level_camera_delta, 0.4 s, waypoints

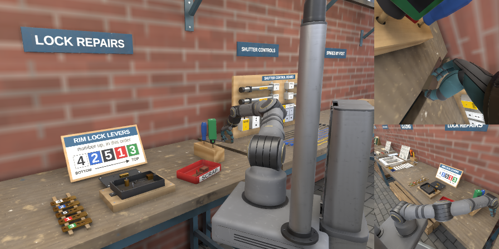R 228 388 1423, 26 94 22, -65 0 76, 35, tips 12 12 105, 21 59 106, 6 60 105. Base. Camera 1352, -1 20 98, 100 3 0

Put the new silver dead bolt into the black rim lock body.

R534346452500500500485t502521496i498488497m499493498 B500500500
